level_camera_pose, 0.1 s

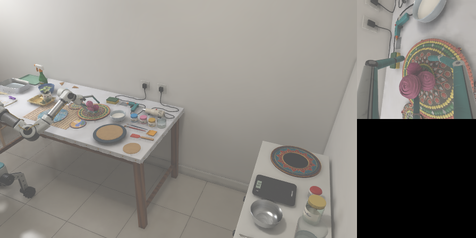R -653 1146 2028, 58 66 48, -56 75 -35, 80, tips 0 -45 200, 39 21 199, -44 25 199. Base. Camera 1160, 1 52 85, 100 -1 0
R337787757558566548444575465080t500500500i500500500m500500500 B500500500

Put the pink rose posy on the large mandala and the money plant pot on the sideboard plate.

R336786757558566548444575465105t500489500i511506500m490508500
